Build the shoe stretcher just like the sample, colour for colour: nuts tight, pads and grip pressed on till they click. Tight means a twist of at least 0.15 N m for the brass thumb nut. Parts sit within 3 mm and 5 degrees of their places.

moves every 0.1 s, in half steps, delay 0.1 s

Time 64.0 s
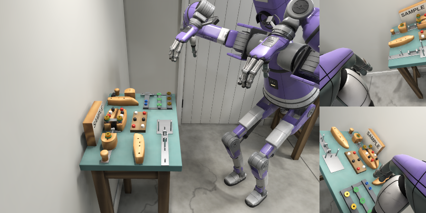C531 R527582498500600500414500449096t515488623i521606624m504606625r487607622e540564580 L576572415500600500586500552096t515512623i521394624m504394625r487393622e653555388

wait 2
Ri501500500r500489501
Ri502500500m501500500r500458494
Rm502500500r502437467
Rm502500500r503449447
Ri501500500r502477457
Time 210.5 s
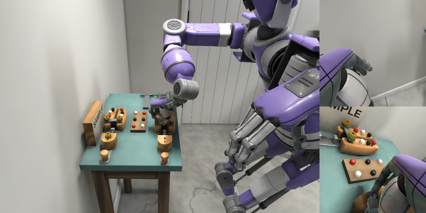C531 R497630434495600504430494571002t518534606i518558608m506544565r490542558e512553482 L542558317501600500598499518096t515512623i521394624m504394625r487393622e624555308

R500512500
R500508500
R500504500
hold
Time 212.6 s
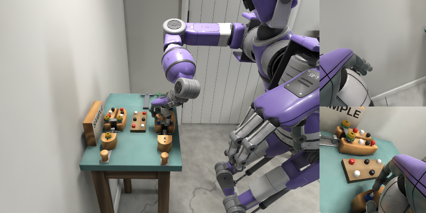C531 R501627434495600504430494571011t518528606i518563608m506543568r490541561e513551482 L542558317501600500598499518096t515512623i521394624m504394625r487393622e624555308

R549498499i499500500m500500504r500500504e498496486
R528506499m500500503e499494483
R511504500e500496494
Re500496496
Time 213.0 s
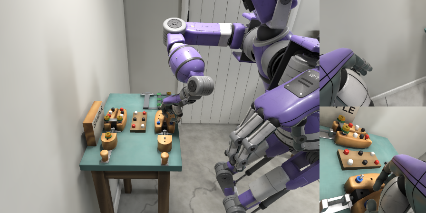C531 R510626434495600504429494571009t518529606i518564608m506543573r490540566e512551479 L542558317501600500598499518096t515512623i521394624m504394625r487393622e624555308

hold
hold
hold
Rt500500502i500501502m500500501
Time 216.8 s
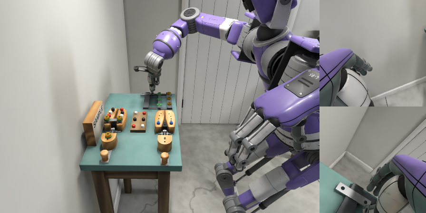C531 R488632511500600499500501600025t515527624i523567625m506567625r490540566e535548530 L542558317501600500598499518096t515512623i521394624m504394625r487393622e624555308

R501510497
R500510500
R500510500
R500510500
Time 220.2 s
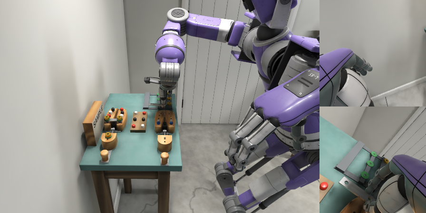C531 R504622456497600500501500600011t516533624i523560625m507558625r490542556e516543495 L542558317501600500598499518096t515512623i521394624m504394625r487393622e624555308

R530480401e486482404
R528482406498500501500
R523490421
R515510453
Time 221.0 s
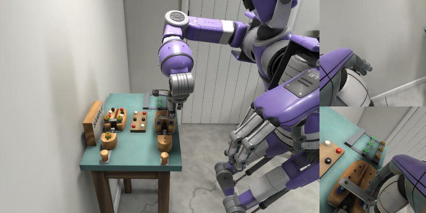C531 R511622434497600500501500600011t516533624i523560625m507558625r490542556e513543474 L542558317501600500598499518096t515512623i521394624m504394625r487393622e624555308

hold
hold
R500504500503494501500
R500506500502490499500
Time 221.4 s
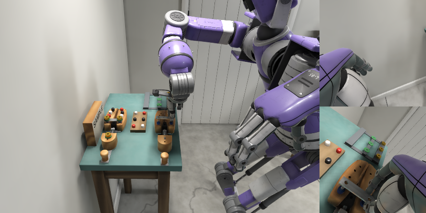C531 R511622434496600500500500600011t516533624i523560625m507558625r490542556e513543473 L542558317501600500598499518096t515512623i521394624m504394625r487393622e624555308

R500506500502490499500
R498504501
R500504500
R500504500502498499500
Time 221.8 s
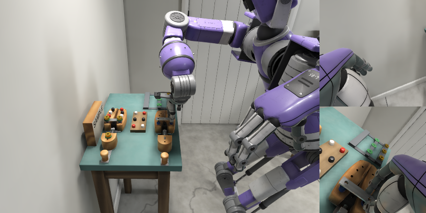C531 R511623434497600501495499600011t516533624i523560625m507558625r490542556e513544473 L542558317501600500598499518096t515512623i521394624m504394625r487393622e624555308

R500504500500494496500
R500504500500494496500
R500504500500500496500
R499504498500506496500
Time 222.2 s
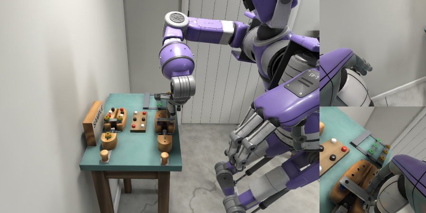C531 R511624434500600501492499600011t516533624i523560625m507558625r490542556e513545472 L542558317501600500598499518096t515512623i521394624m504394625r487393622e624555308

R499502498499510498500
R500502500500508500500
R500504500500502500500
R499508498499494498500
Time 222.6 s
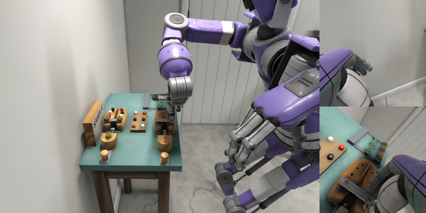C531 R511625434501600501497499600011t516533624i523560625m507559625r490542556e513546472 L542558317501600500598499518096t515512623i521394624m504394625r487393622e624555308

R499510498500494496500
R498510501500498494500
hold
hold
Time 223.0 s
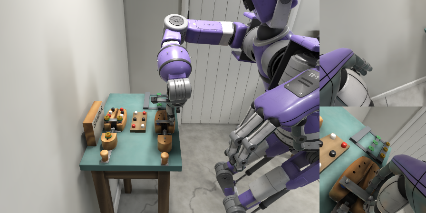C531 R510627434504600501495499600011t516533624i523560625m507558625r490542556e513547473 L542558317501600500598499518096t515512623i521394624m504394625r487393622e624555308

hold
hold
Rt500514496i499494498r500501500
Rt500506498i500497499m499496498
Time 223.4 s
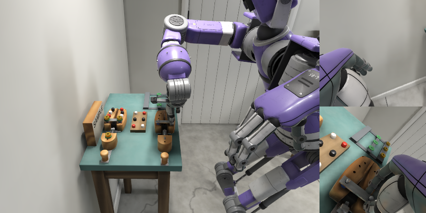C531 R510627434504600501495499600011t516533624i523560625m507558625r490543556e513547473 L542558317501600500598499518096t515512623i521394624m504394625r487393622e624555308

Rt500499500i500501500m500501500r500499500
Rr500499500
Rt500499500i500502500m500502500
Rt500498500i500502500m500502500
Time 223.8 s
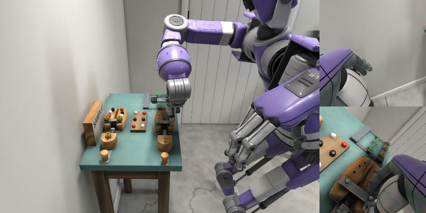C531 R510626434504600501495499600015t516531624i524561625m507560626r490542556e513547473 L542558317501600500598499518096t515512623i521394624m504394625r487393622e624555308

Rt500497500i500503500m500503500
Rt500498500i500502500
Rm500503500r500499505
R500492500r500499506
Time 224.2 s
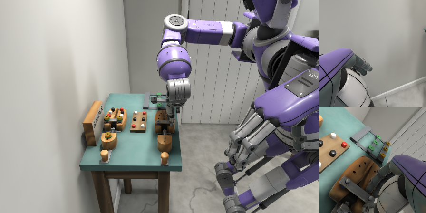C531 R510626434504600501495499600020t515529624i524564625m507563626r490542557e513547473 L542558317501600500598499518096t515512623i521394624m504394625r487393622e624555308

R500482500r500500507
R497476508i500501500r500499505
R496472521r500499504
R494474526
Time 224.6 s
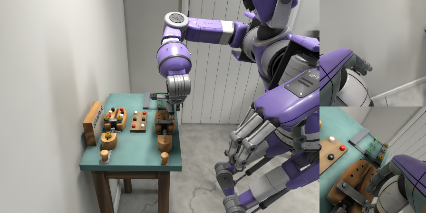C531 R510622436504600501495499600021t515529624i524565625m507565626r490540565e513544475 L542558317501600500598499518096t515512623i521394624m504394625r487393622e624555308

R494480526
R494488518
hold
hold
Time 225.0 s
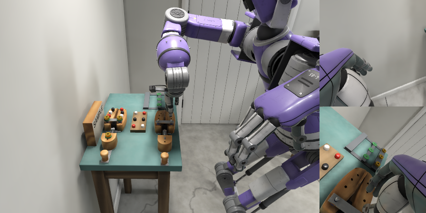C531 R509619439504600501495499600021t515529624i524565625m507565626r490540566e513541479 L542558317501600500598499518096t515512623i521394624m504394625r487393622e624555308

hold
Rt500498501i500503501m499499499
Rt499488502i498515503m498489490
Rt499474502i497528502m498481473
Rt500466499i495532498m500480461
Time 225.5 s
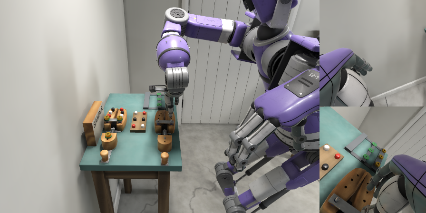C531 R509619439504600501495499600035t515517627i522580628m505553614r490540566e513542479 L542558317501600500598499518096t515512623i521394624m504394625r487393622e624555308

Rt501471497i495525496m501492464
Ri495514496m501498477
Ri496506498
Rt500497499m500500495
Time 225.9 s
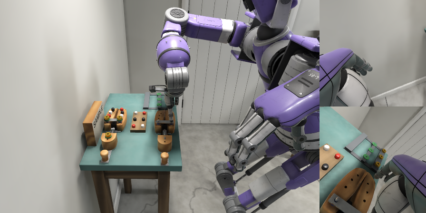C531 R509619439504600501495499600070t516489623i516604624m506544577r490540566e513542479 L542558317501600500598499518096t515512623i521394624m504394625r487393622e624555308

hold
R501498502t500507501i500497501
R499492507500498500500t500513502i500491502
R494488518500496500500t500515500i500489501
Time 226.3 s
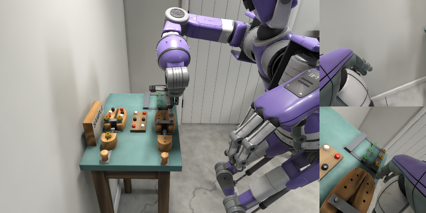C531 R509618440504600501494499600063t516495624i515601625m506544574r490540566e513541480 L542558317501600500598499518096t515512623i521394624m504394625r487393622e624555308

R489496541498492501500t500512495i500488499
R484508565499486503500t500511489i500489493
R478516583499482503500t500511484i500488486e516486574
R476516593499480503500t500509487i501488484e522490584
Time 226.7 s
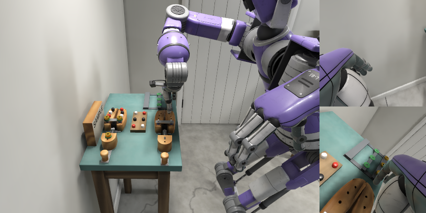C531 R506619453502600500485500599037t516511614i515584619m506544574r490540566e516539492 L542558317501600500598499518096t515512623i521394624m504394625r487393622e624555308

R477516594501478502500t501511492i501490489e527492586
R478518596501478502500t500504497i501491495
R475520595499480503500t500503499i500497499
R477524590499482503500t500503500i500497500
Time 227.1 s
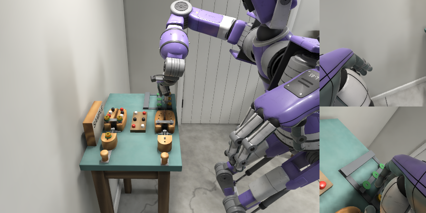C531 R500623473501600500470501595024t516520607i517572607m506544574r490540566e523538511 L542558317501600500598499518096t515512623i521394624m504394625r487393622e624555308

R482542571501484502500
R488558544501490502500t500500499i500497499e515546537 Le500498500
R494554518501496502500t500499500i500499500e503552516
R498542505t500499500i500498500e499540509
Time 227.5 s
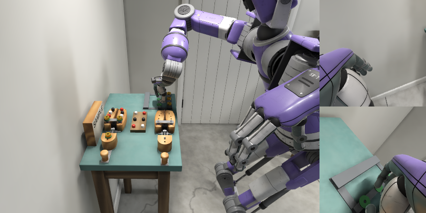C531 R498633484501600500462500592021t516521606i517570607m506544574r490540566e527546520 L542558317501600500598499518096t515512623i521394624m504394625r487393622e624555308

R500522500t501504499i501495499m500500498r500500499e500526504
Rt501502500i500501500m500499500r500500501e501510502
Rm500500501
Rr500500501
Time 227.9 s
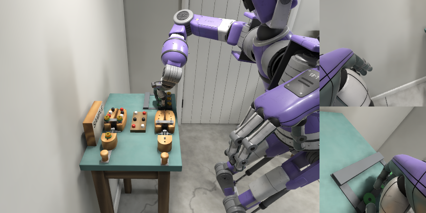C531 R498636484500600500462500592018t517523606i517570607m506543574r490540566e527549520 L542558317501600500598499518096t515512623i521394624m504394625r487393622e624555308

hold
R502504499
R502508499
R500510500
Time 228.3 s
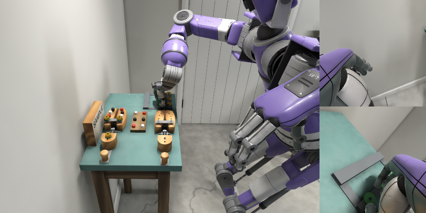C531 R498637483500600500462500592020t517523607i517571607m506544574r490540566e526549520 L542558317501600500598499518096t515512623i521394624m504394625r487393622e624555308

R500510500
R501510502
R501508502
R500506500
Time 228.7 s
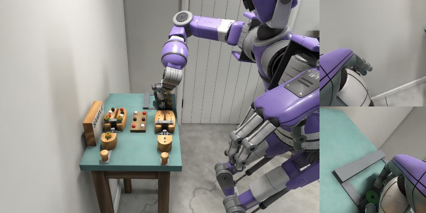C531 R498639484500600500462500592020t517523607i517571607m506544574r490540566e526551520 L542558317501600500598499518096t515512623i521394624m504394625r487393622e624555308

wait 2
Rt500503500i500497500
Rt500505500i500495500
hold
Ri500495500
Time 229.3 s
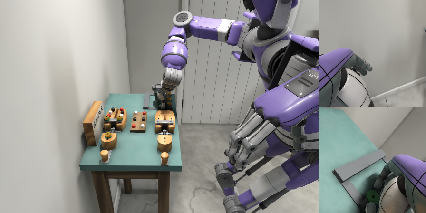C531 R498639484500600500462500592015t517526606i517568607m506544574r490540566e526551519 L542558317501600500598499518096t515512623i521394624m504394625r487393622e624555308

Ri500495500
Rt500501500
Rt500502500i500495500
Rt500503500i500495500
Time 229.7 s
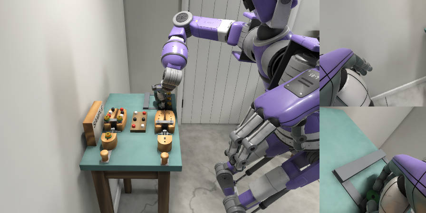C531 R498639484500600500462500592010t517529606i518563607m506544574r490540566e526551519 L542558317501600500598499518096t515512623i521394624m504394625r487393622e624555308

Rt500501500i500500501
Rt500502499i500498499m500500499r500500499
R502500499t501503498i501497498m500500497r500500497
R502488499
R500472496t501504498i501495498m500500497r500500497
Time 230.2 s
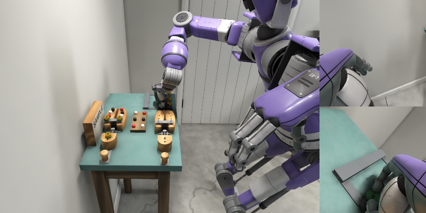C531 R498638483500600500462500592009t518530606i518563608m506544572r490540564e526550520 L542558317501600500598499518096t515512623i521394624m504394625r487393622e624555308

R499464477m500500497r500500497
R498462449t499503499m500500497r500500497
R499470425m500500497r500500497
R498478408
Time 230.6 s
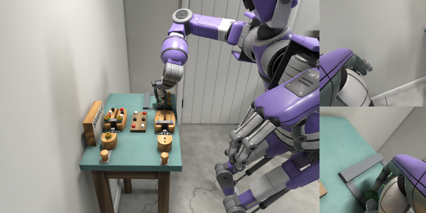C531 R498631474500600500462500592009t518529607i518563608m506544568r490540560e523547513 L542558317501600500598499518096t515512623i521394624m504394625r487393622e624555308

R499482400t500504498m500500497r500501498e461498417
R500482398e465496411
R499482400
R499482400m500501499r500501499
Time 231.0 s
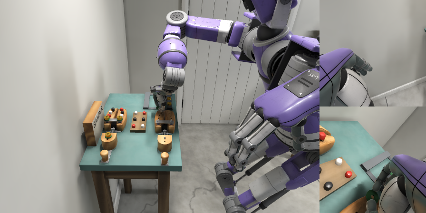C531 R498627452500600500462500593009t517529607i518563608m506544566r490541558e515547495 L542558317501600500598499518096t515512623i521394624m504394625r487393622e624555308

R500484411
R500488422
R500498444
R499508468498500501500
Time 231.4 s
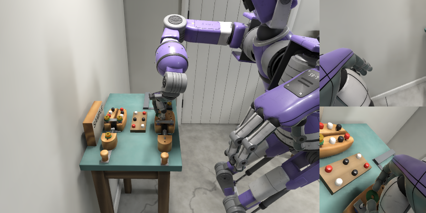C531 R498624436500600501462500593010t517529607i518563608m506545565r490542558e513549480 L542558317501600500598499518096t515512623i521394624m504394625r487393622e624555308

R498508486
hold
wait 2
R500502500
R500506500
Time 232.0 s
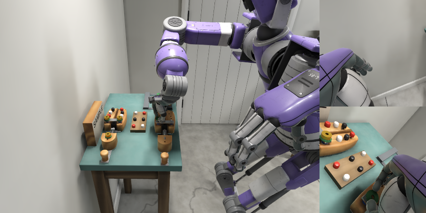C531 R497625434500600500462500593010t517529607i518563608m506545565r490542558e512550478 L542558317501600500598499518096t515512623i521394624m504394625r487393622e624555308

R499510498
R499512498
R500512500
R500498500
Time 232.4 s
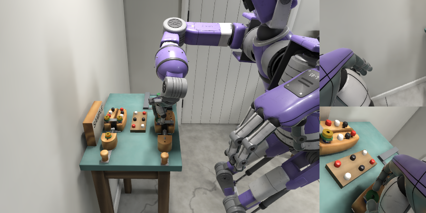C531 R497627434500600500462500593009t517530607i518563607m506545565r490542558e512551478 L542558317501600500598499518096t515512623i521394624m504394625r487393622e624555308

hold
hold
hold
hold
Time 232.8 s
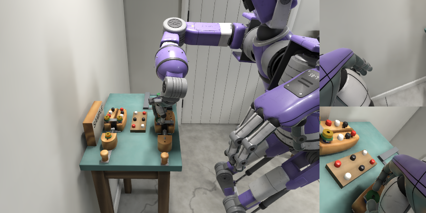C531 R497627434500600500462500593009t517530607i518563607m506545565r490542558e512550478 L542558317501600500598499518096t515512623i521394624m504394625r487393622e624555308

hold
R501494502
R503488501500498500500
R501490502
hold
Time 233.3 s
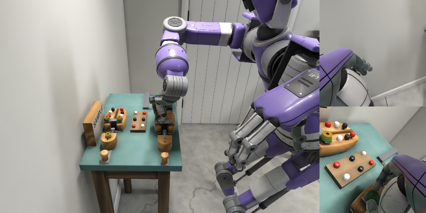C531 R498625434500600500461500592009t517530607i518563607m506545565r490542558e512549478 L542558317501600500598499518096t515512623i521394624m504394625r487393622e624555308

R500500500
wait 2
R497504499
R497506499502502499500
R498508501
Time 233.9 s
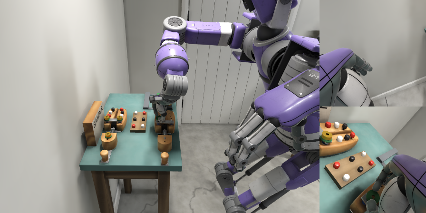C531 R497626434500600500461500592009t517530607i518563608m506545565r490542558e512550478 L542558317501600500598499518096t515512623i521394624m504394625r487393622e624555308

R500510500500500500500
R500510500
R500510500
R500510500
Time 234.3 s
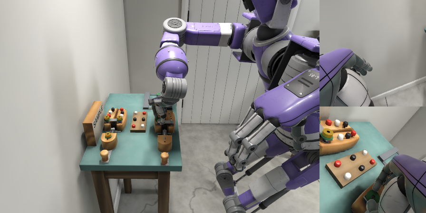C531 R497627434500600500462500592009t517530607i518563607m506545565r490542558e512551478 L542558317501600500598499518096t515512623i521394624m504394625r487393622e624555308

R500498500
R499492498
hold
hold
